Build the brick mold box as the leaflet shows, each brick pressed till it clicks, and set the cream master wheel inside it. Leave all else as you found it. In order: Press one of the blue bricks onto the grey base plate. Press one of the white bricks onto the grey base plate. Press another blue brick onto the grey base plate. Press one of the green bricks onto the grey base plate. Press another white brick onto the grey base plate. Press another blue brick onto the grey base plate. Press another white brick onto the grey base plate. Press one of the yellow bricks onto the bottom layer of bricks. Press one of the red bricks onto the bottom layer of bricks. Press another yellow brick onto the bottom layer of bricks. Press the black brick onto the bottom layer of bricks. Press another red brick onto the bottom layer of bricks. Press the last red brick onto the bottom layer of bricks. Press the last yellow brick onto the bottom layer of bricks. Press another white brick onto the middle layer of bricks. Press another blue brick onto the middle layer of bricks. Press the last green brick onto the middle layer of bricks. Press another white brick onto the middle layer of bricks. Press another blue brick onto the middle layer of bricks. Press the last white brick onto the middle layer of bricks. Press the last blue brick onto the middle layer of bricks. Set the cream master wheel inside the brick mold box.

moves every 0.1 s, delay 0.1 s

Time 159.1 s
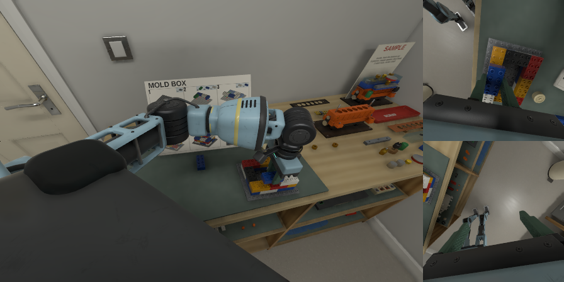C545 R611562248500600500584500445110e630530177 L551619325500600500486500599030e474566333 E533545

L499505500499500501500
L498510500498499501500
L499513500
L500512501
L500508500
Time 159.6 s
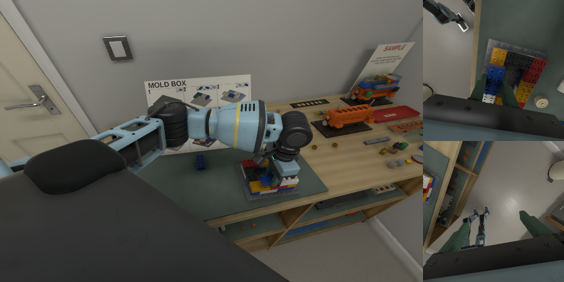C545 R611562248500600500584500445110e630530177 L550623325500600498485502599030e473568333 E533545

L500503500
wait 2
L501501500501500499500
hold
L500502500
L500504500
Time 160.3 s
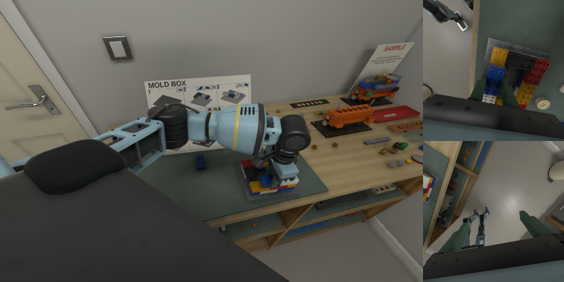C545 R611562248500600500584500445110e630530177 L550625325500600499485501599030e473569333 E533545

L500507500
L500509500
L500514500
L500518500
L500516500
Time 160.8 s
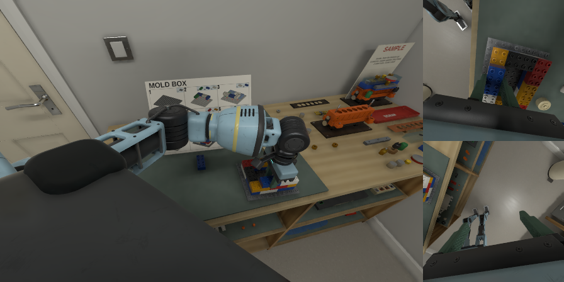C545 R611562248500600500584500445110e630531178 L551626325501600500485500599030e474570333 E533545

hold
hold
hold
L500508500
L500502500499500500511
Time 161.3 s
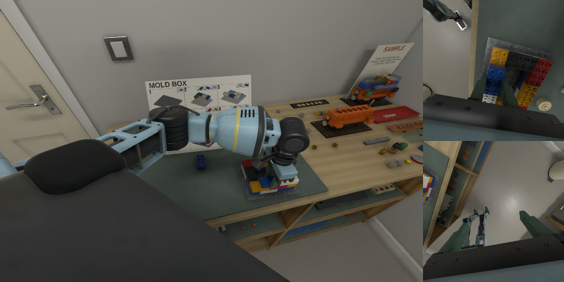C545 R611562249500600499584500445110e631531178 L551626325501600500485500599030e474570333 E533545

L500500500
L500500500500500500500
hold
hold
hold
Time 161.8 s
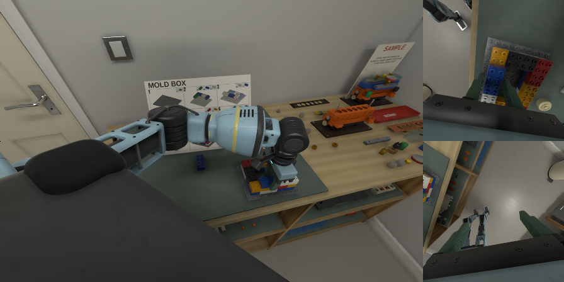C545 R611562248500600500584500445110e630530177 L550626325501600500485501599041e473570332 E533545

hold
L499484500
L495470501500502501500
L480473507502507503500e487482510
L462487513504512506500e474486513
L452496518505515507500e466491513
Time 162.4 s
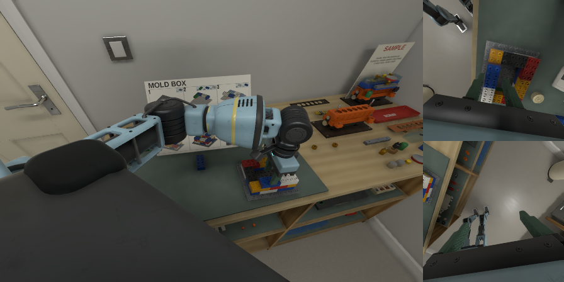C545 R611562248500600500584500445110e630530177 L547617326499600501489499599041e470565335 E533545

L449500518504517508500e463493510
L448503518504518508500e461493508
L449503518505517508500
L449503518505517508500
L449502518505517508500
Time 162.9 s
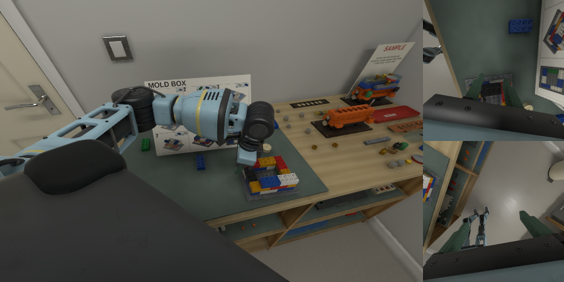C545 R611562248500600500584500445110e630530177 L520617336488598512521490597041e450561340 E533545

L449503518505517508500
L449503518505517508500
L450502518505517508500
L451502518505517508500e457489492
L450503519505517508500
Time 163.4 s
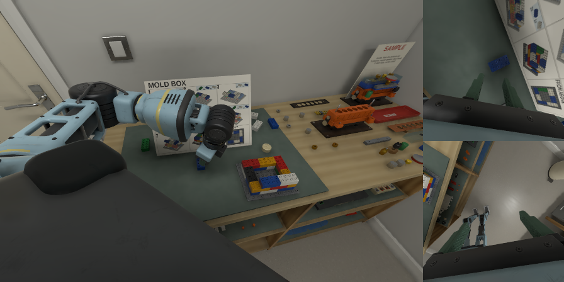C545 R611562248500600500584500445110e630530177 L496618345481595526549487586041e427558339 E533545

L450502519505517508503
L450502518505517508500
L451502518505517507500
L451502518505517507500
L451502518506517508500
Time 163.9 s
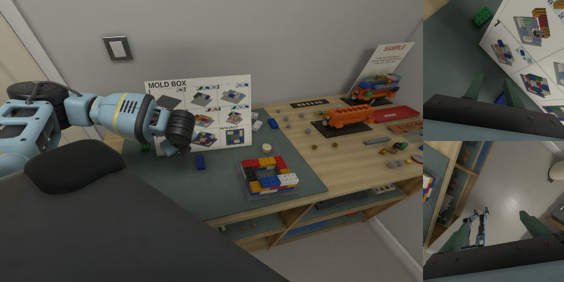C545 R611562248500600500584500445110e630530177 L466619356479588543578488562044e402553331 E533545

L451502518506517508500
L451503518505518508500
L451502518505518507500
L453502517505516507500
L464507513504512506500
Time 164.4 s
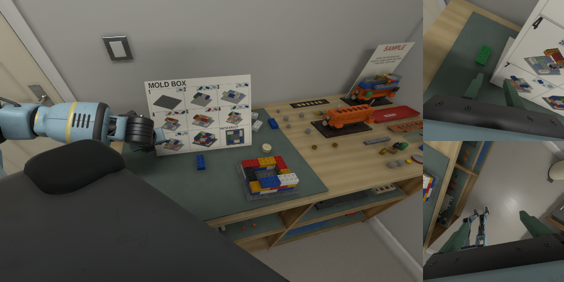C545 R611562248500600500584500445110e630530177 L440620366484580558594495533044e380549312 E533545

L479511508503508504500
L491509504
L497503501500501500500
hold
hold
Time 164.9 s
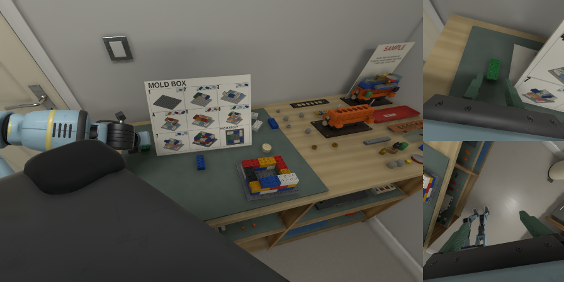C545 R611562248500600500584500445110e630530177 L429624370487577563598500520044e374547305 E533545

L499512510
L497523520
L496526523
L496521519
L497515512
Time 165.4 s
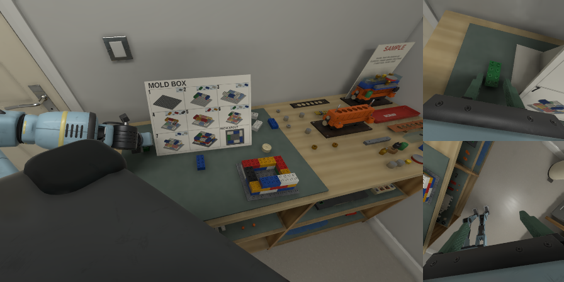C545 R611562248500600500584500445110e630530177 L428631377487577563598500520044e377549309 E533545

L498509507
L499505504
hold
hold
L500500499500501500460
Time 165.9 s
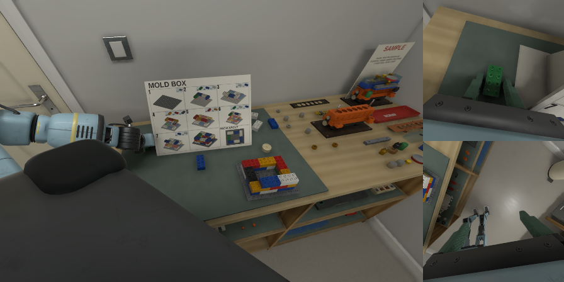C545 R611562248500600500584500445110e630530177 L427636381487577563598500520044e379551312 E533545

L500500499500500500460
L500500500500500500463
hold
hold
hold
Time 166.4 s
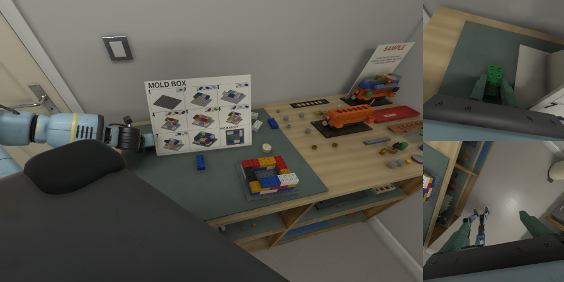C545 R611562248500600500584500445110e630530177 L427636381488577563598500519030e379551312 E533545

L500483497
L501468492
L505468477
L509478462
L513489457e492498488
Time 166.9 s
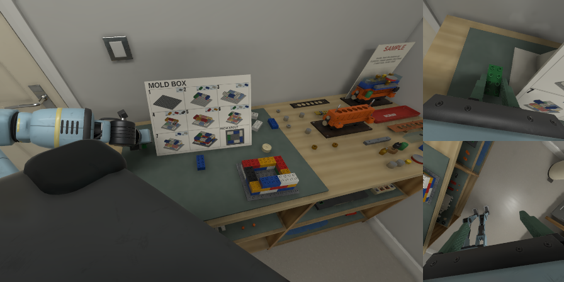C545 R611562248500600500584500445110e630530177 L429625374488577563598500519030e376548307 E533545

L518496461e499502497
L533498473500501500500
L548495487
L555498491e539513545
L557497493
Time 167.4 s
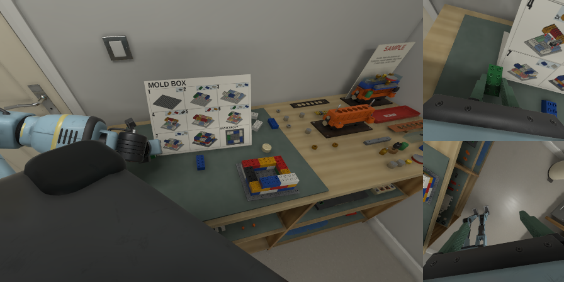C545 R611562248500600500584500445110e630530177 L445622358488577563598500518030e379550311 E533545

L556495493
L556497491500501500500
L556496492
L556496493e558508529
L556496492e560506524
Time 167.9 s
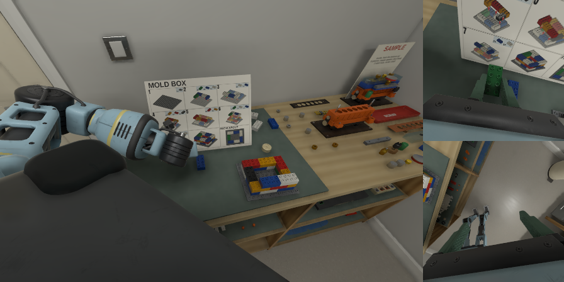C545 R611562248500600500584500445110e630530177 L475620354489577563598500518030e405556332 E533545

L556495492500501500500
L556495492
L555496492500501500500
L556496492
L556496492
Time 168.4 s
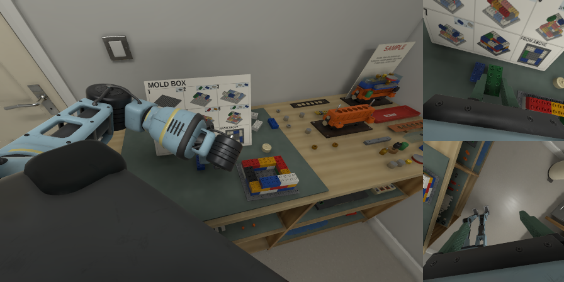C545 R611562248500600500584500445110e630530177 L502618350489577563599500517030e437560340 E533545

L556497492
L556496492501501500500e554499492
L556496492
L556495492
L556496492500501499500
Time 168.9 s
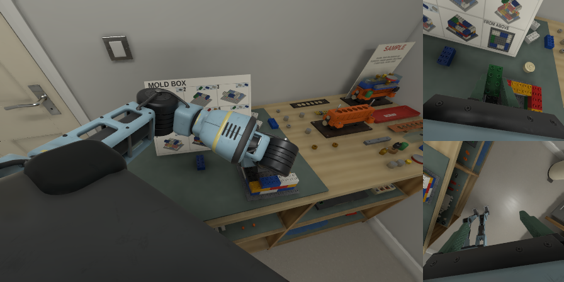C545 R611562248500600500584500445110e630530177 L535616345489576564599500516030e467561337 E533545

L556495492
L556495492
L553497492
L539503495
L523510497
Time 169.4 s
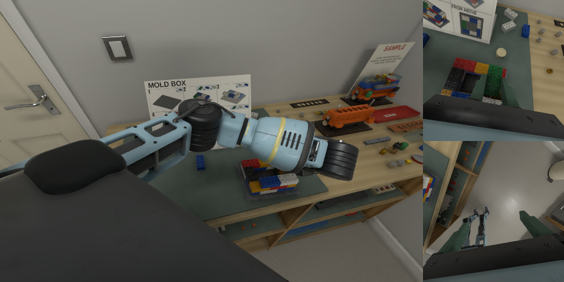C545 R611562248500600500584500445110e630530177 L564614340490577564599500516030e493561324 E533545

L509509500500501500500
hold
hold
L500500500
L501501500
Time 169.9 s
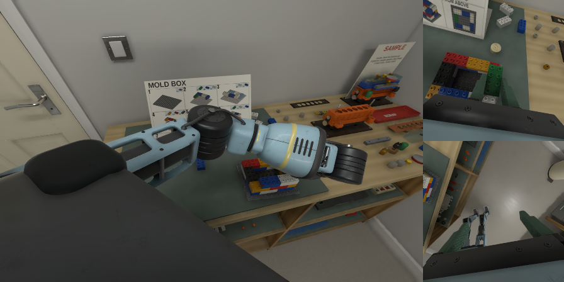C545 R611562248500600500584500445110e630530177 L568617339490577564599500515030e498562319 E533545

L501507501
L500513501499501499500
L500516500
L500514500
L500509499
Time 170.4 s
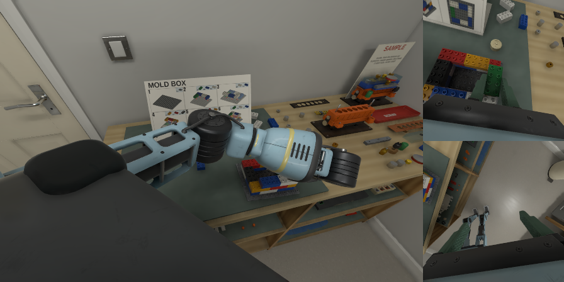C545 R611562248500600500584500445110e630530177 L568622340491577563599499514030e498565319 E533545

hold
hold
hold
L500502500
L500504500
L500503501500500501500
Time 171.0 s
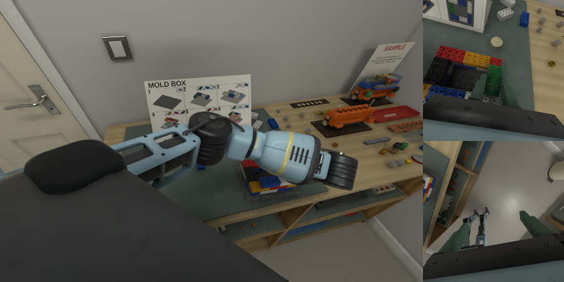C545 R611562248500600500584500445110e630530177 L568624339491577563599499514030e498566318 E533545

hold
hold
L500501499
L500501500
L500502500
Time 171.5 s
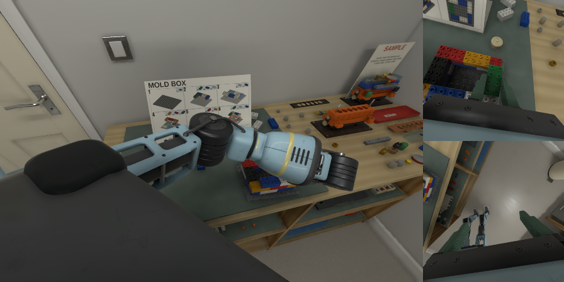C545 R611562248500600500584500445110e630530177 L568624339491577563599500514030e498566318 E533545

L500505501
L500509502
L500512503
L500515504
L499514504
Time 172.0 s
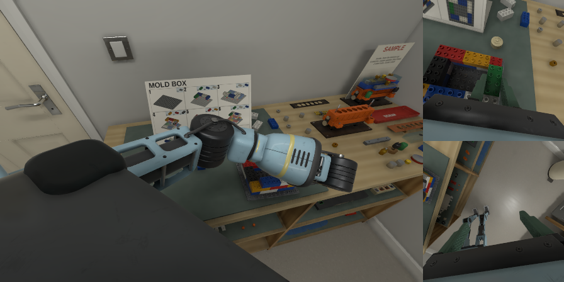C545 R611562248500600500584500445110e630531178 L568625340491576564599500514030e499567318 E533545

hold
hold
hold
L500515504
L500516505
hold
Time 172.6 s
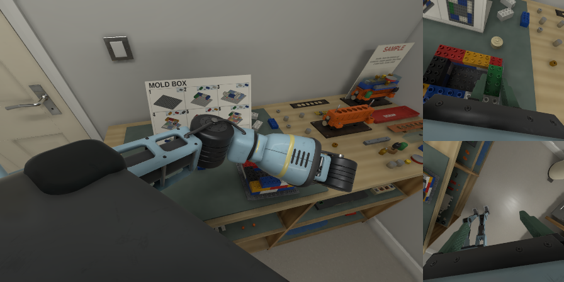C545 R611562248500600500584500445110e630531178 L569625340491576564599500514030e499567318 E533545

hold
hold
L500509503e498499502
L500503501498500500511
L500501500
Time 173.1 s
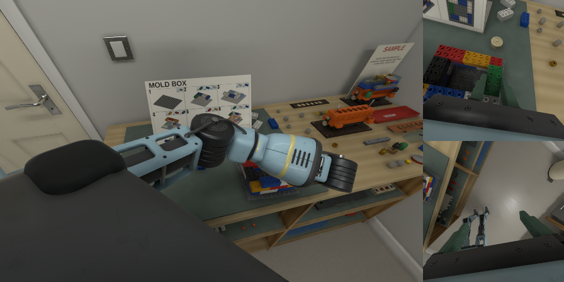C545 R611562248500600499584500445110e630530178 L568625340491576564599500514030e499566317 E533545

hold
hold
hold
hold
hold
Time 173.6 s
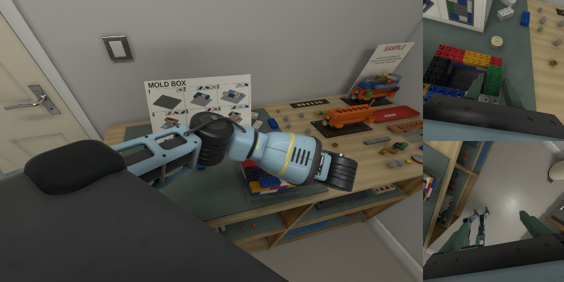C545 R611562248500600500584500445110e630530177 L568625340491577563599500514041e499566318 E533545

hold
hold
hold
L500502500
hold
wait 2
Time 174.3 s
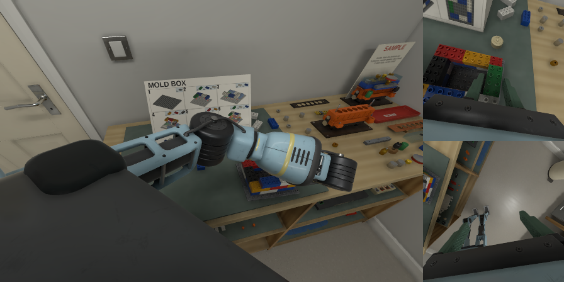C545 R611562248500600500584500445110e630530177 L568625340491577563599500514041e499566317 E533545

L500492499
L500484500
L500481500
L500485500
L500491500
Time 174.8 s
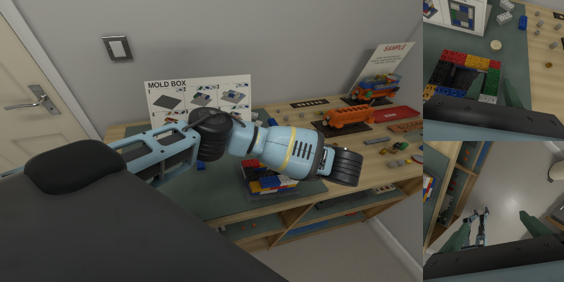C545 R611562248500600500584500445110e630530177 L568619339491577563599500514041e498563319 E533545

L500498500499500500492
L500502500492500499500
L500503500485500497489
L499504501482500497500
L500504500481500497491
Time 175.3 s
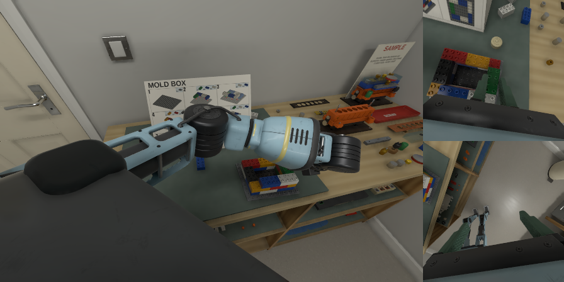C545 R611562248500600500584500445110e630530177 L568618340493585551599500514025e496562321 E533545

L500504500481500497500
L500503499481500497493
L500503499481500497500
L500502500481499497493
L500502499482499497500
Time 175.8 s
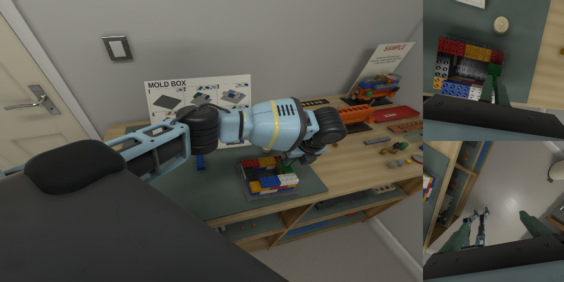C545 R611562248500600500584500445110e630530177 L568620339498598519599500515001e492564323 E533545

L500501499484500497500
L500500499491501499500
L500500500497500500500
hold
hold
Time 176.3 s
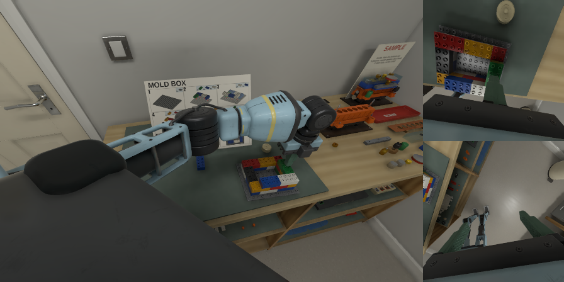C545 R611562248500600500584500445110e630530177 L568620339500600500599500515000e492565323 E533545

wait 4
L500500501
hold
hold
hold
L501503499
L501507499
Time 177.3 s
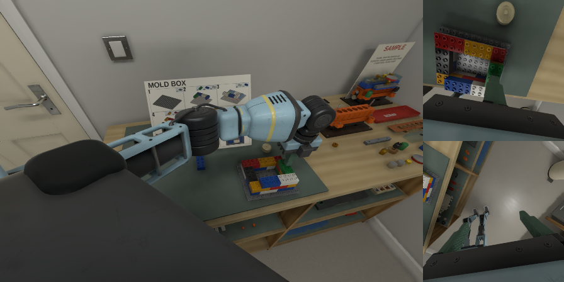C545 R611562248500600500584500445110e630530177 L568620339500600500599500515000e492565323 E533545

L500511500500501500500
L500512500
L500512500
L500516500
L500517500
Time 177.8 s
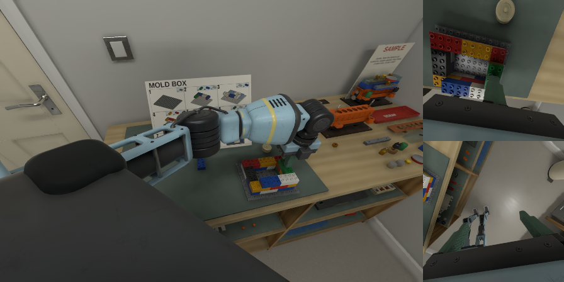C545 R611562248500600500584500445110e631531178 L569623340501600501599499514000e494566323 E533545

L500515500
L500505500
L500495500
L500492500
L500493500500500499540
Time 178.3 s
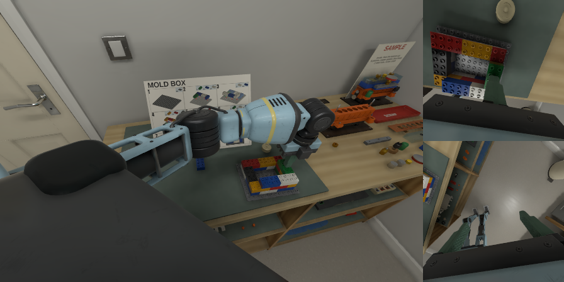C545 R611562248500600499584500445110e630530177 L568622339500600500599500514000e493566322 E533545

L499498499500500500540
L500500500500500500540
L501500500500500500531
hold
hold
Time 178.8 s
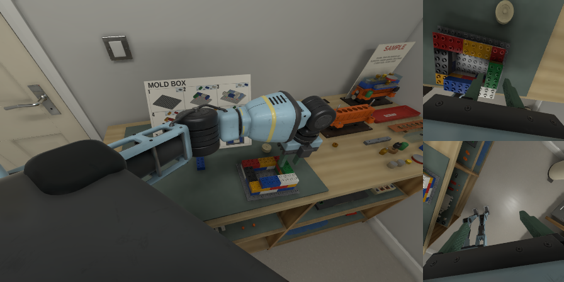C545 R611562248500600500584500445110e630530177 L568620339500600500599500514046e493565323 E533545

hold
hold
L500487500500498500500e499490503
L500472500500495500500
L499461500500489500500
L499461499500485500500
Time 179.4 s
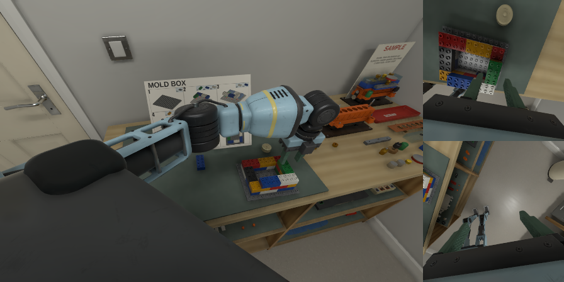C545 R611562248500600500584500445110e630530177 L568614339500600500598500518046e492561324 E533545

L500460500500483500500
L501460500500482500500
L501460499500482500500
L500460500500482500500
L499460500500482500500
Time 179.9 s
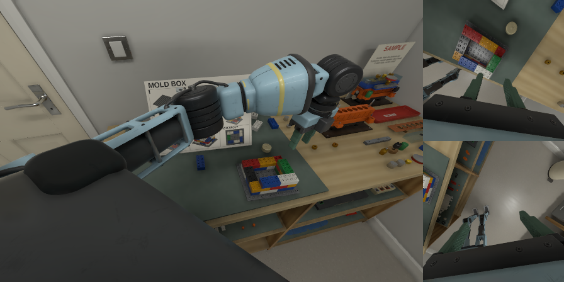C545 R611562248500600500584500445110e630530177 L568593339500600500588500547046e494552325 E533545

L500459500500483500500
L500460500499483500500e505472495
L500461500499483500500e504468495
L500465500500485500500e504472494
L500473500500488500500
